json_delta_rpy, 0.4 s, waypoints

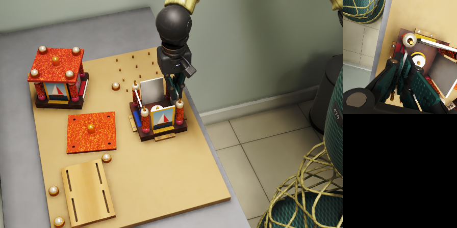R 583 -196 130, -1 2 -100, 98 18 -1, 3. Camera 691 693 1077, -7 -64 -76, -99 11 0

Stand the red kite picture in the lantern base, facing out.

{"arm": {"position": {"x": -0.4, "y": 0.5, "z": -9.2}, "rotation": {"roll": 0.0, "pitch": 0.1, "yaw": 0.0}, "grip": 0.00}}
